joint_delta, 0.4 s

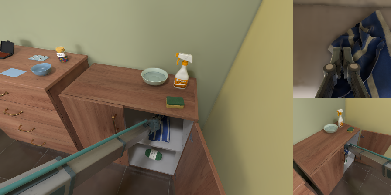R joints 25 64 222 217 56 -24 108, 968 -339 470, 80 0 -60, 4 -100 5, 2. Torso joints 506. Base. Camera 180 -399 1360, 74 14 -65, 22 -98 3

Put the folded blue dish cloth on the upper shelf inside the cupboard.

R502499499499521503512498 B500500500
